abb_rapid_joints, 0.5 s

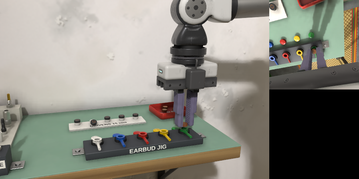R joints 67 103 -84 130 104 -86 78, 602 -1 43, 0 0 -100, -25 -97 0, 14. Torso joints 514. Camera 224 342 240, 83 -49 -25, -51 -86 0
MoveAbsJ [66.8,103.1,-83.5,129.9,104.2,-86.3,77.7], vmax, fine, tool0;
g_MoveTo 13.6;
Set_torso [513.7];

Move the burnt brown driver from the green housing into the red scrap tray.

MoveAbsJ [63.5,102.8,-85.1,115.3,103.4,-88.5,64.9], vmax, fine, tool0;
g_MoveTo 9.9;
Set_torso [514.5];
